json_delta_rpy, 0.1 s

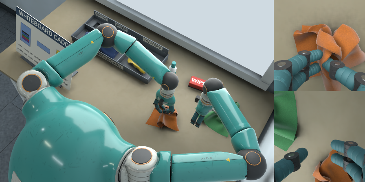R 464 -269 130, -1 -1 -100, -100 0 1, 34, tips 0 -26 146, 12 25 147, -12 25 147. L 436 -106 61, 0 1 -100, -1 -100 -1, 0, tips 0 11 145, 12 -3 146, -12 -4 147. Base. Camera -176 -375 1264, 44 30 -85, 60 -80 3

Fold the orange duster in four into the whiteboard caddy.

{"left": {"position": {"x": 0.1, "y": -1.1, "z": -3.6}}}
